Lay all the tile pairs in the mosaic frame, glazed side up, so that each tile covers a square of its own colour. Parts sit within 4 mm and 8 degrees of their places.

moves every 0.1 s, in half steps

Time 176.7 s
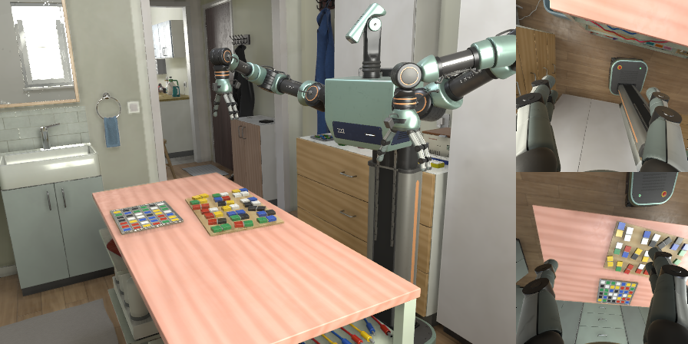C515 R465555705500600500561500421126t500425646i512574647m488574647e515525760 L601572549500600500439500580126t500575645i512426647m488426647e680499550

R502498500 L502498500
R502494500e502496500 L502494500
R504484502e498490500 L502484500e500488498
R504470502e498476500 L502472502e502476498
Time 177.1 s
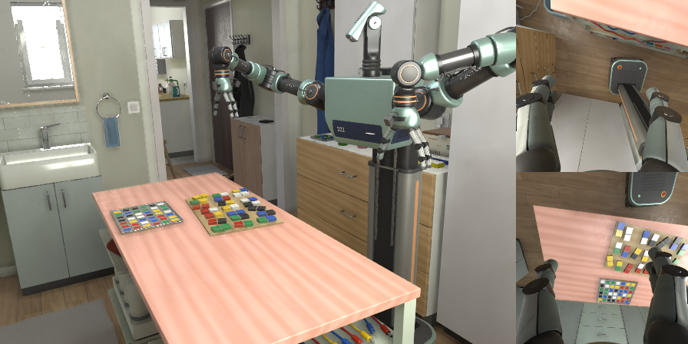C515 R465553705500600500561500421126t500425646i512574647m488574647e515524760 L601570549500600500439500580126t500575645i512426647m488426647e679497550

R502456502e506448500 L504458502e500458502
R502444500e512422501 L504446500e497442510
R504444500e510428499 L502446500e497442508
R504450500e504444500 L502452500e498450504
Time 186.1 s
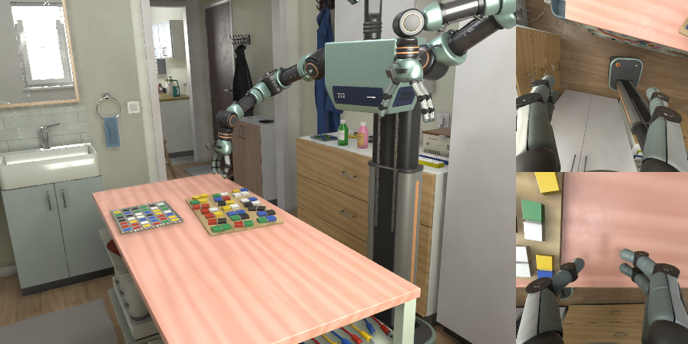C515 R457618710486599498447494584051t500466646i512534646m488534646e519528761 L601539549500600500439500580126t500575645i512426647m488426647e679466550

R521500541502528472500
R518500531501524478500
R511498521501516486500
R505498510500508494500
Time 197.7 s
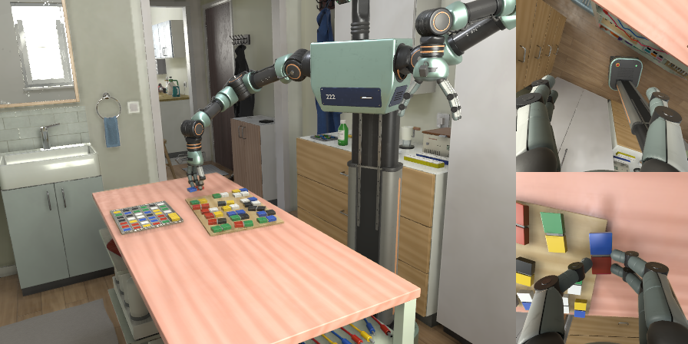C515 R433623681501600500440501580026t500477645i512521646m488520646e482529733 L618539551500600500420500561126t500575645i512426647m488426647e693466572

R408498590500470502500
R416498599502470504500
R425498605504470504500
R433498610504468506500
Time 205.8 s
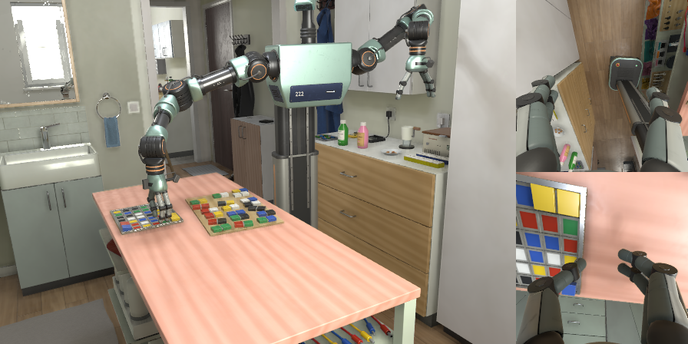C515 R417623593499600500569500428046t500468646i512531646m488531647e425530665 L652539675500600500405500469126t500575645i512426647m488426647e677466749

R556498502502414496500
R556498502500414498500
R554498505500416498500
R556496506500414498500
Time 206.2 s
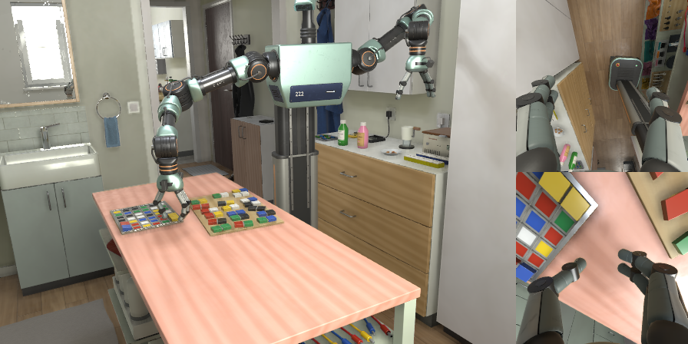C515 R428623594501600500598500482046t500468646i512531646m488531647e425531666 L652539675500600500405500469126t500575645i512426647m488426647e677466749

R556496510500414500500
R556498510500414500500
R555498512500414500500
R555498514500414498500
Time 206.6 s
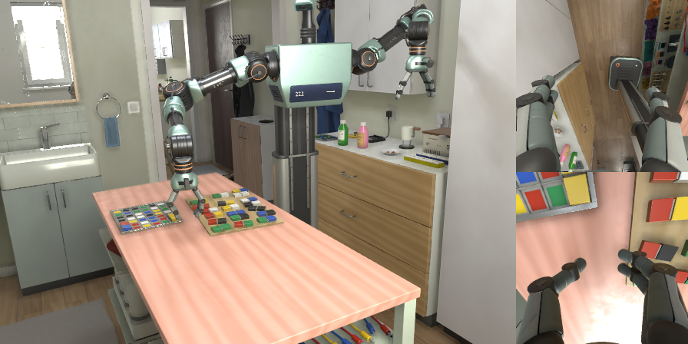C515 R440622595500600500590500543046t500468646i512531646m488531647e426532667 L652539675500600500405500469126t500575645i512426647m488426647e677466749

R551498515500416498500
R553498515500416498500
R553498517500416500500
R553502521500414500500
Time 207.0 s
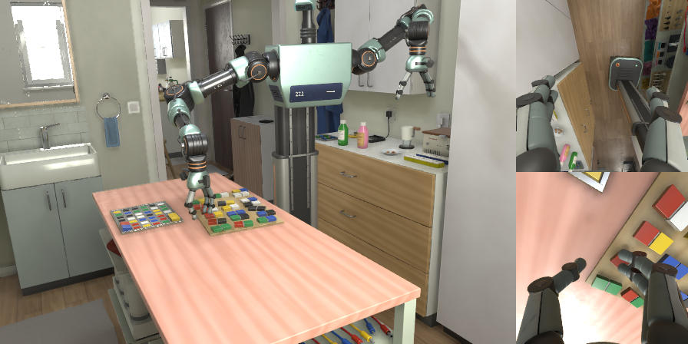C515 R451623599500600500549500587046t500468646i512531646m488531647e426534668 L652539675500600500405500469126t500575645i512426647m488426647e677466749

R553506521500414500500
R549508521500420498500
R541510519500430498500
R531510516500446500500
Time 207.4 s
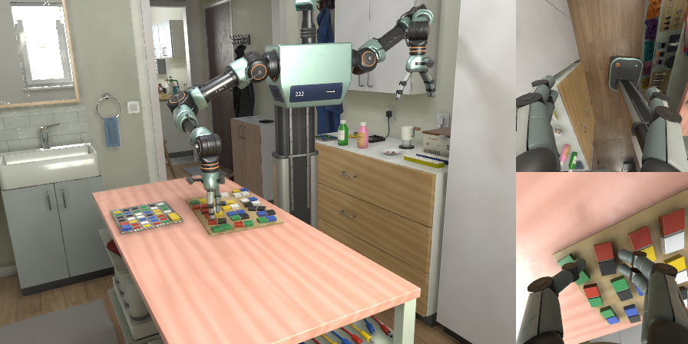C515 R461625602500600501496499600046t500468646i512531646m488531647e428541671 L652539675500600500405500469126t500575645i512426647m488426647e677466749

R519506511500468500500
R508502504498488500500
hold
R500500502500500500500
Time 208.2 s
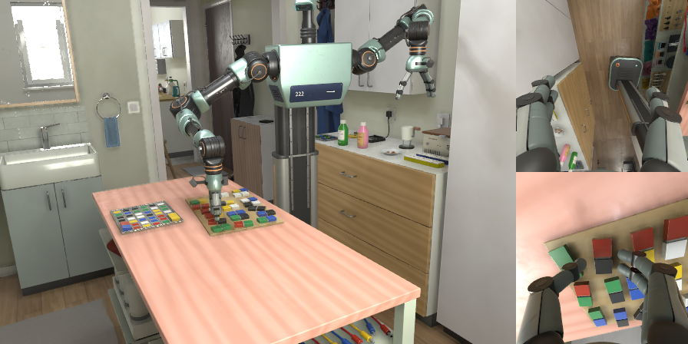C515 R462627603500600500485500599043t500470646i512529646m488530647e430546672 L652539675500600500405500469126t500575645i512426647m488426647e677466749

R500522506t500505500m500495500
R500516504t500505500i500495500m500495500
R500508502t500505500i500496500m500495500
Rt500505500i500495500m500495500
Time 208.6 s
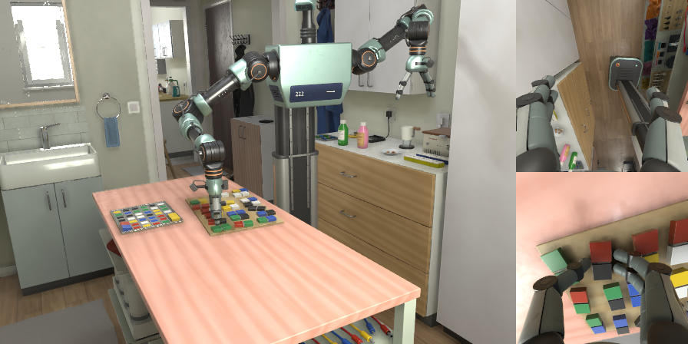C515 R462630604500600500485500599031t500476646i512524646m488524647e432550674 L652539675500600500405500469126t500575645i512426647m488426647e677466749

Rt500505500i500496500m500495500
Rt500505500i500496500m500495500
Rt500501500i500499500m500499500
Rt500504498i500498499m500497499
R500492502t500507497i500495498m500495498
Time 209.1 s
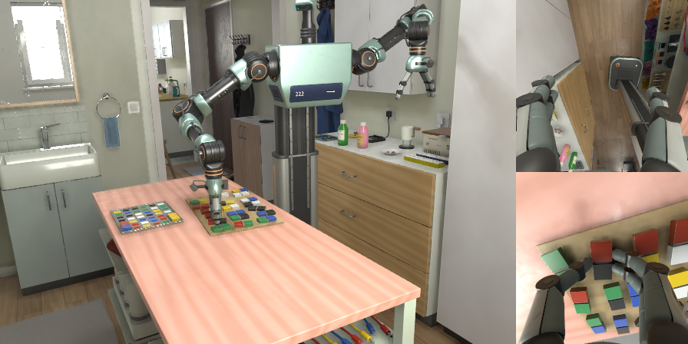C515 R462630604500600500486500599027t500478646i512522646m488522647e432550674 L652539675500600500405500469126t500575645i512426647m488426647e677466749

R500484502t500509497i500494498m500493498
R500474500500502500500
R496470500500506500500i500494499m500493498
R484468497500524500500
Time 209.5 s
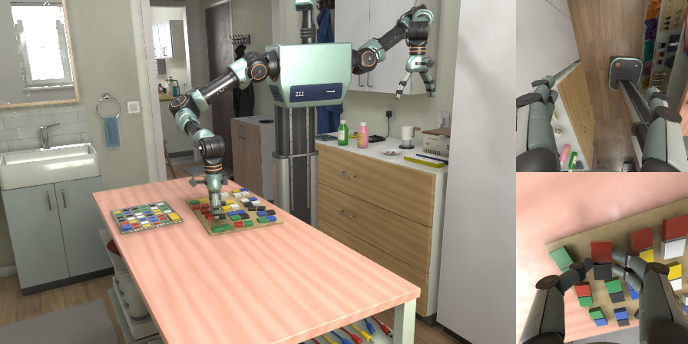C515 R462625603500600500489500599026t500479645i512522646m488521647e430545672 L652539675500600500405500469126t500575645i512426647m488426647e677466749

R474472494500544500500
R465480490500562500500
R457490487500576500500
R453496487500582500500
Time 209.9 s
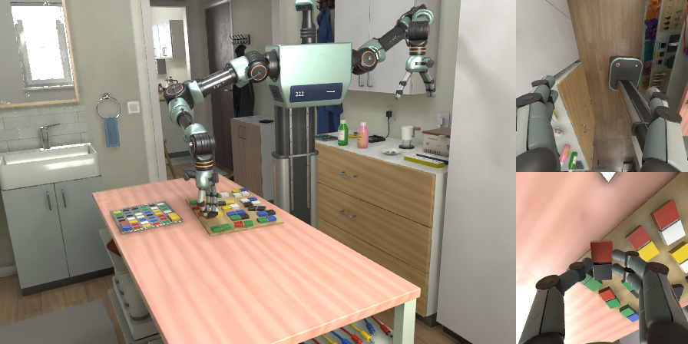C515 R454622601500600500536499593026t500479645i512521647m488521647e426534669 L652539675500600500405500469126t500575645i512426647m488426647e677466749

R451498487500584500500
R453496487500582500500
R453496489500582502500
R453498489500582502500
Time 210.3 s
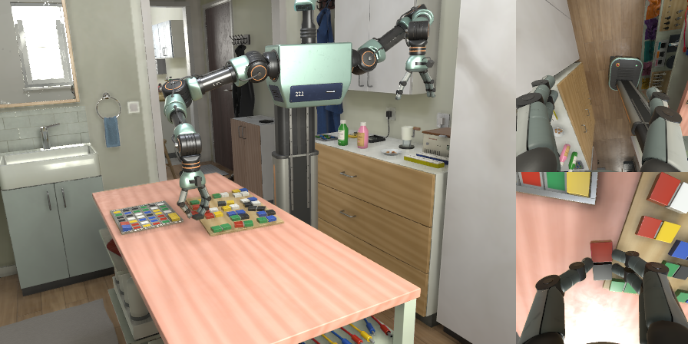C515 R444622598500600501583499557026t500479645i512521647m488521647e425529667 L652539675500600500405500469126t500575645i512426647m488426647e677466749

R453498489500582500500
R452498491498582500500
R452498491498582502500
R450498491500584502500
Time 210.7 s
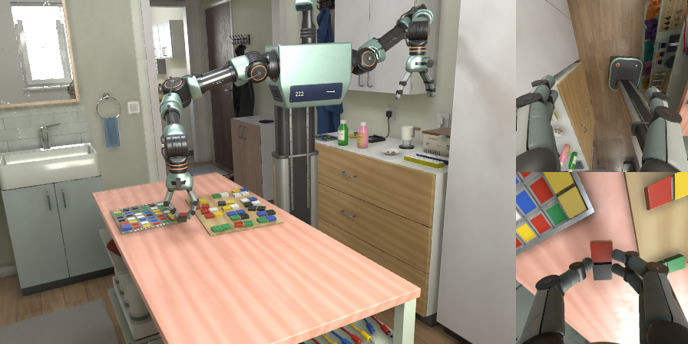C515 R433622595500600500600500500026t500479645i512521647m488521647e425528666 L652539675500600500405500469126t500575645i512426647m488426647e677466749

R452498491500584502500
R452498493498582502500
R452498493498582502500
R450496493498584504500
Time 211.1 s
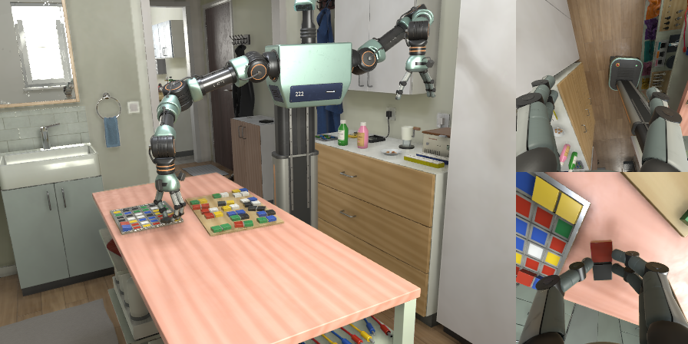C515 R423622593500600500583500444026t500479645i512521647m488521647e425530666 L652539675500600500405500469126t500575645i512426647m488426647e677466749

R452498493496584504500
R450498495494584504500
R450498495494584504500
R450496495494584504500
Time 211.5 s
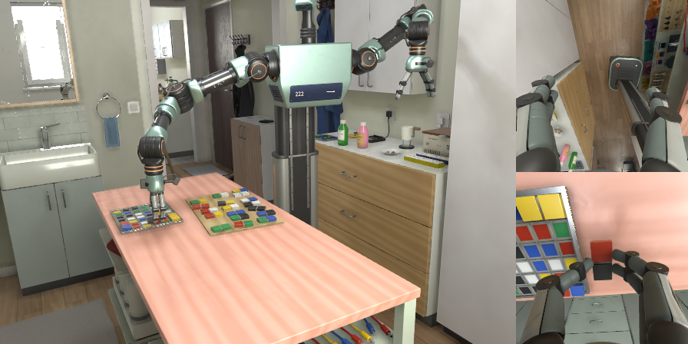C515 R413623591496600498536499407026t500479645i512521647m488521647e426532665 L652539675500600500405500469126t500575645i512426647m488426647e677466749

R454498497494580502500
R452498497492582501500
R452498497492582501500
R450496497492582501500
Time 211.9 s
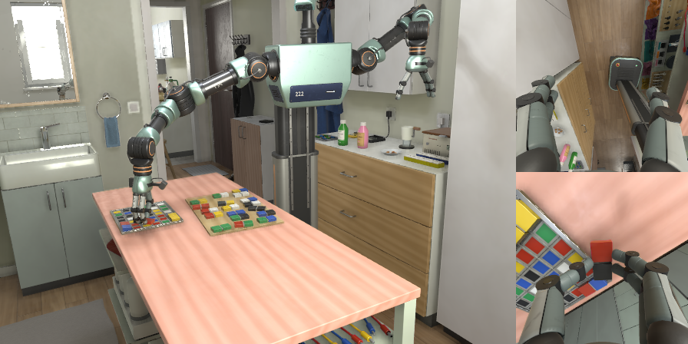C515 R402623590494600496478494403026t500479645i512521647m488521647e428535664 L652539675500600500405500469126t500575645i512426647m488426647e677466749

R452498499492582501500
R452500499492582499500
R454500499492580499500
R462502502494566498500
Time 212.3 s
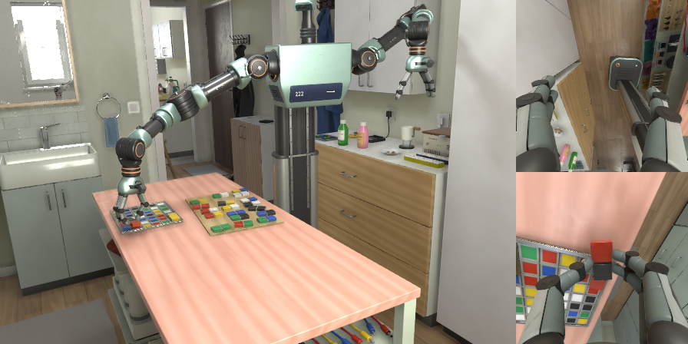C515 R392623589492600495428490431026t500479645i512521647m488521647e431539661 L651539675500600500405500469126t500575645i512426647m488426647e677466749

R468500502494552500500
R482500501496530500500
R492498501498514500500
hold
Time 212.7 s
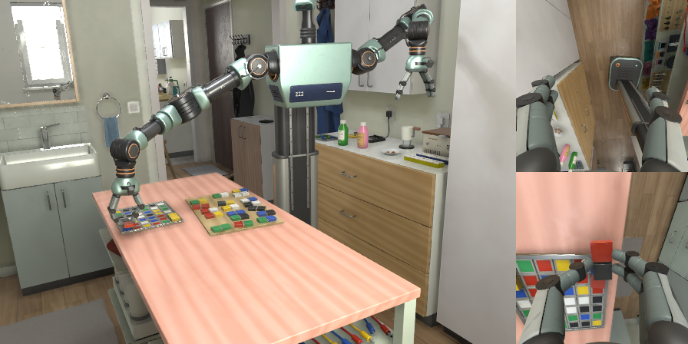C515 R389624589492600494416490447026t500479645i512521647m488521647e433541658 L651539675500600500405500469126t500575645i512426647m488426647e677466749

hold
Ri500493498
hold
B499500499
B493502489
B482505474
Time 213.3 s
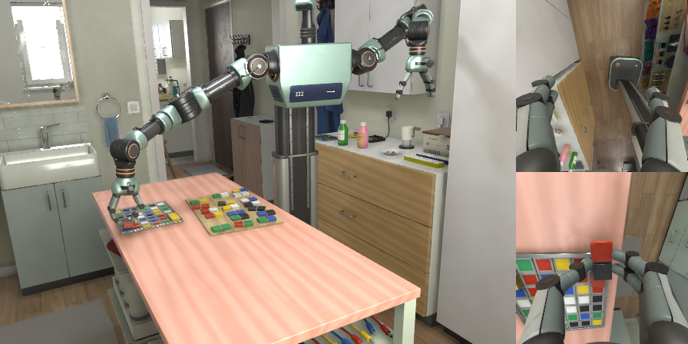C515 R388624591492600495416490447026t500479645i512521647m488521647e432541659 L651539674500600500405500470126t500575645i512426647m488426647e677466749

B474508463
B476507467
B487503483
hold
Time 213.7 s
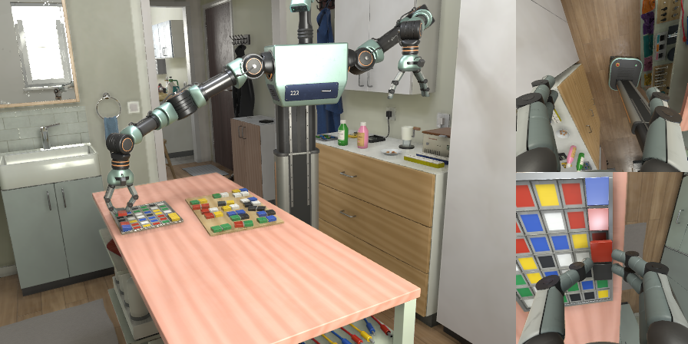C515 R376623617491599494411490455026t500479645i512521647m488521647e426540679 L645538679500600499402500478126t500575645i512426647m488426647e678466747

hold
hold
hold
R499494508
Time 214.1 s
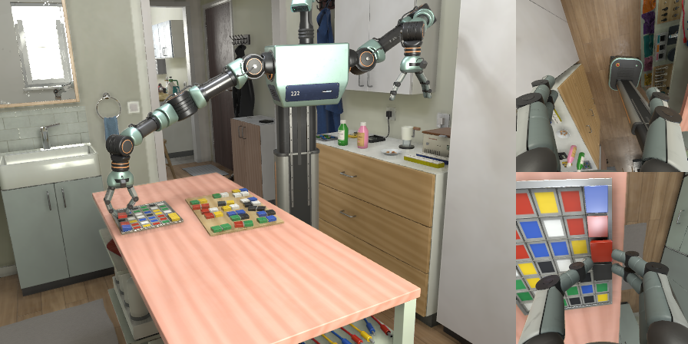C515 R377624613491600496412490454026t500479645i512521647m488521647e427541678 L646539674500600501402500478126t500575645i512426647m488426647e678465747

hold
hold
hold
hold
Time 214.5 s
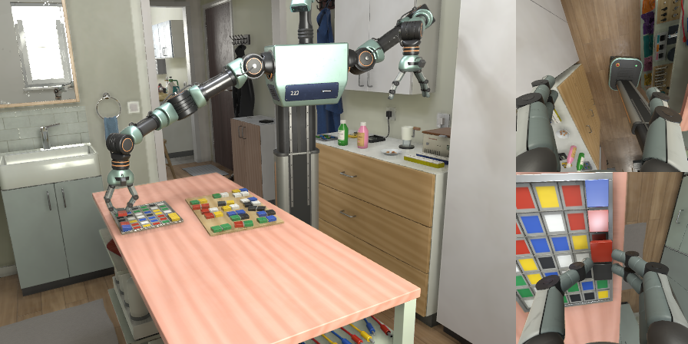C515 R377623615491599495412490454026t500479645i512521647m488521647e427541679 L646539676500600500402500478126t500575645i512426647m488426647e678466747

hold
R502504502
R504508504
R504516504
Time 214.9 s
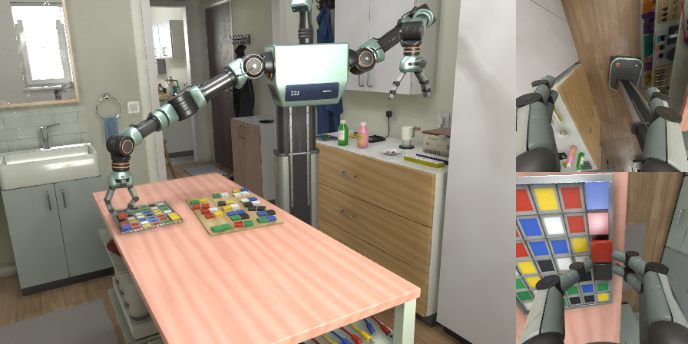C515 R377625614491600495412490454026t500479645i512521647m488521647e427541678 L646539675500600500402500478126t500575645i512426647m488426647e678466747

R502520502
R502518500
R502512500
R502504502500498502500
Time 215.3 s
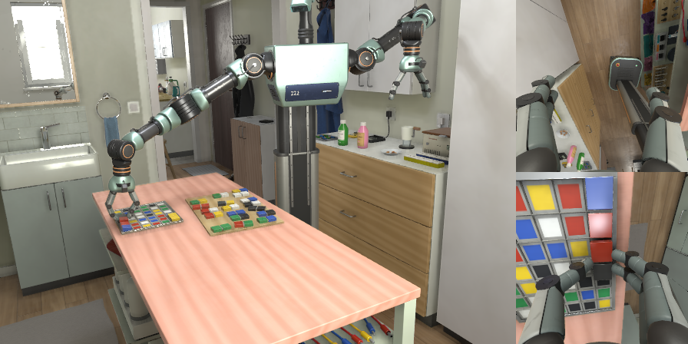C515 R377629614491600495412490454026t500479645i512521647m488521647e430544676 L646539675500600500402500478126t500575645i512426647m488426647e678466747

R502500504
R500498504500500500500
R500496502
hold
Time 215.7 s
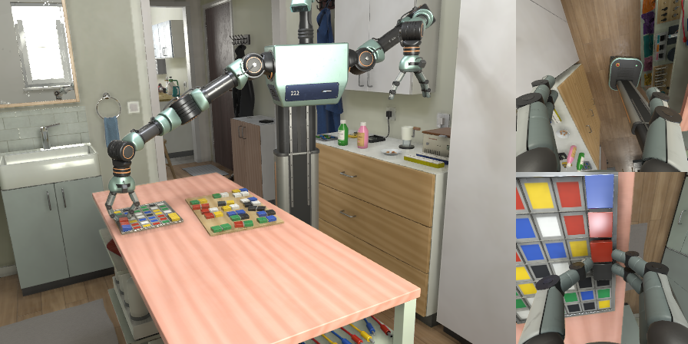C515 R377629614491599495412490454026t500479645i512521647m488521647e430544675 L646539676500600500402500478126t500575645i512426647m488426647e678466747

Rt500506498i500495498m500495498
R502498500t500502500i500498500m500498500
Rt500499500i500501500m500501500
R502496502t500498500i500502500m500502500
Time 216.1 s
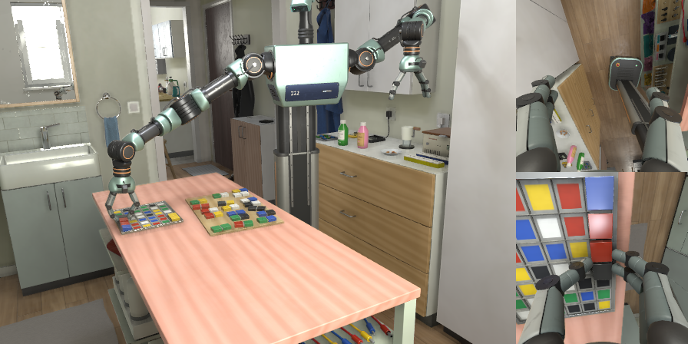C515 R377629614491599495412490454027t500478646i512522647m488522647e430544675 L646539676500600500402500478126t500575645i512426647m488426647e678466747

R500490502t500497500i500504500m500504500
R502480502t500496500i500505500m500505500
R508474501500498500500t500492500i500508500m500508500
R530470496500490500500
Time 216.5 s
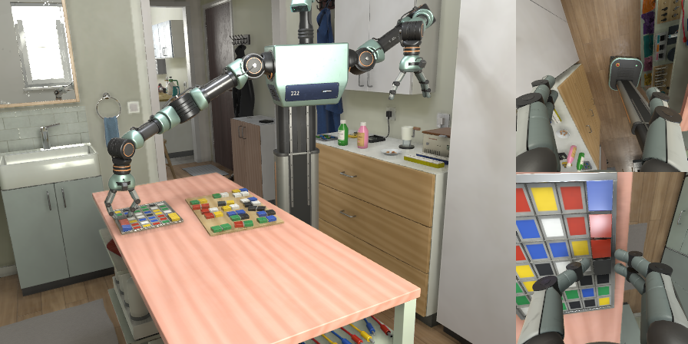C515 R378626614491599495412490453037t500473646i512527647m488527647e428543677 L646539676500600500402500478126t500575645i512426647m488426647e678466747

R561472490502480500500
R601480484504466498500
R630490480506458496500t500499500
R646494477506452492500
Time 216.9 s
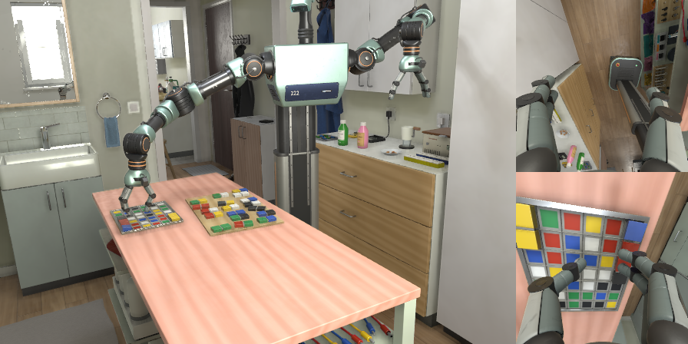C515 R396623611492600496424492435046t500468646i512531647m488531647e424538685 L646539676500600500402500478126t500575645i512426647m488426647e678465747

R648496475507452490500
R644496475507452490500
R648498475506450492500
R644498477504452494500
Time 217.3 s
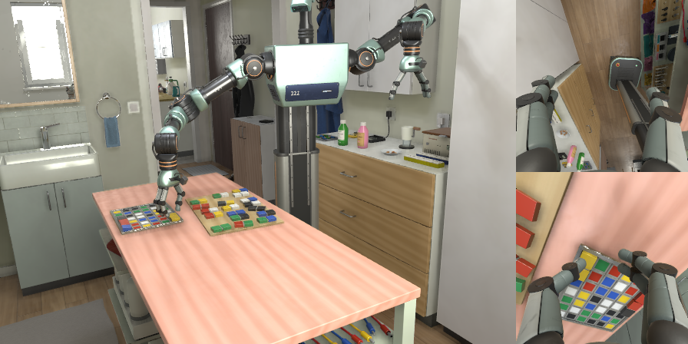C515 R427622605499600500451499413046t500468646i512531647m488531647e429547684 L646539676500600500402500478126t500575645i512426647m488426647e678465747

R646498477502452496500
R644498477500452498500
R648500475500450498500
R646506475500452498500
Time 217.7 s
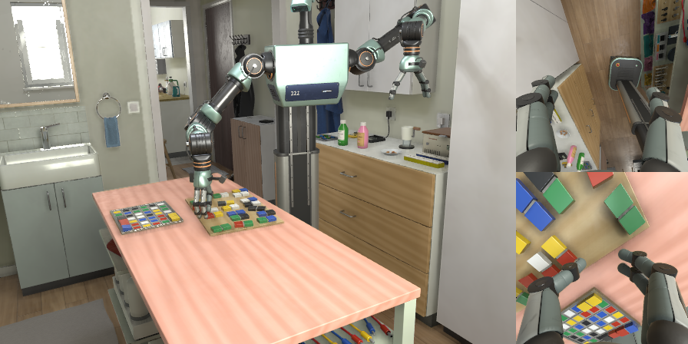C515 R457623600500600500484500401046t500468646i512531647m488531647e445565679 L646539676500600500402500478126t500575645i512426647m488426647e678466747

R642510477500454500500
R617510481500462500500
R589510488500470500500
R553508493500482500500
